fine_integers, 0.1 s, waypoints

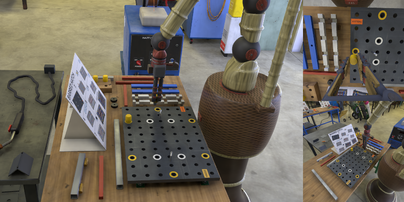R 443 17 118, 0 -1 -100, -6 100 -1, 26. Base. Camera 694 1383 933, -14 -84 -52, -99 12 7
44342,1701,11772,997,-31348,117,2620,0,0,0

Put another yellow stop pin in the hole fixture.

43040,2859,11457,992,-31320,-36,48,13,-14,2
